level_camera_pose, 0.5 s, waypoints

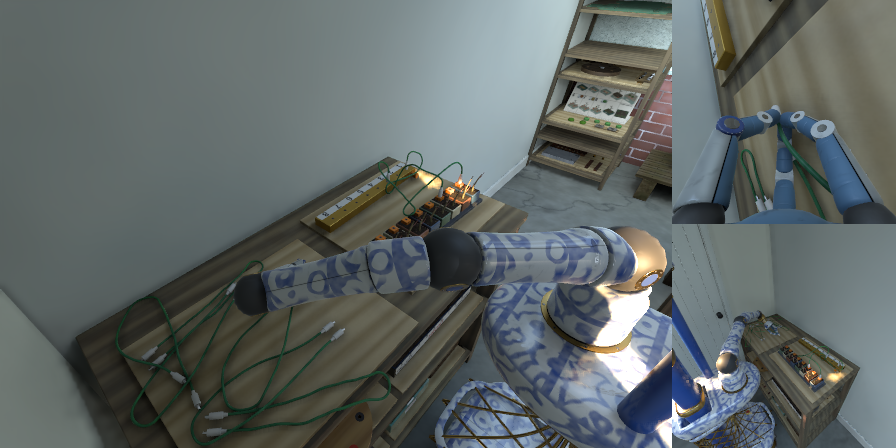R -100 650 589, 22 67 71, -20 74 -64, 0, tips 0 -13 146, 4 1 146, -5 4 147. Base. Camera 1537, -2 63 78, 100 3 0
R475663397522567571480574436000t500500500i500500500m500500500 B500500500

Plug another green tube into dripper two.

R472664398511566574489575435000t500508497i491496494m511493493
